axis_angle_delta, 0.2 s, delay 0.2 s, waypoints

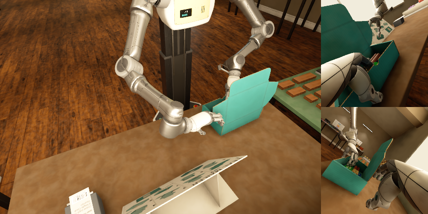R 637 -173 920, 3 54 -84, 0 84 54, 69, tips 12 8 134, 24 93 136, 6 94 135, -11 95 131. L 462 55 838, 16 -21 -97, -82 51 -24, 70, tips 12 -8 134, 25 -94 135, 7 -95 133, -11 -94 131. Base. Camera 1080 -537 1595, -68 21 -70, 37 93 -8

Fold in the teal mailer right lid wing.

right position: -2.4 -0.3 0.1; rotation: 0.15 -0.26 -0.95 7.3; thumb: 0.0 0.0 0.0; index: 0.1 0.0 -0.1; middle: 0.0 0.0 -0.1; ring: 0.0 -0.1 0.0
left position: -0.1 0.1 -1.1; rotation: 0.34 0.94 0.05 2.0; gripper: 7.1; thumb: 0.0 0.0 0.0; index: 0.0 0.0 0.0; middle: 0.0 0.2 0.4; ring: 0.0 0.0 0.0
base: 0.0 0.0 0.0
